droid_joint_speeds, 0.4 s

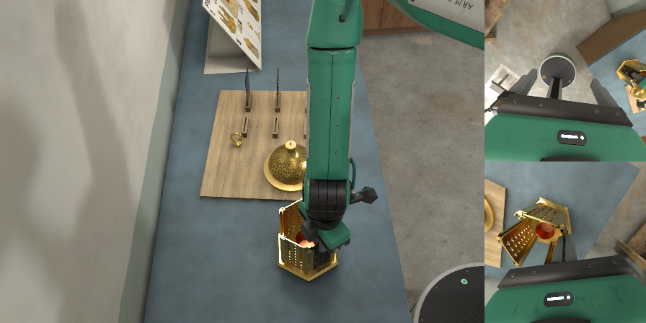R joints -50 132 3 116 -84 31 56, 446 -430 135, 0 0 -100, 21 98 0, 3. L joints 107 16 -94 102 -74 88 -95, 500 -27 400, 0 0 -100, 0 -100 0, 110. Torso joints 805. Base. Camera 788 -156 1026, -33 -50 -80, -75 65 -10

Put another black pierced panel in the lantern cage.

[-0.03, 0.00, 0.01, -0.01, -0.01, -0.01, 0.01, 0.82, 0.00, 0.00, 0.00, 0.00, 0.00, 0.00, 0.00, 0.00, 0.000, 0.000, 0.000, 0.000]
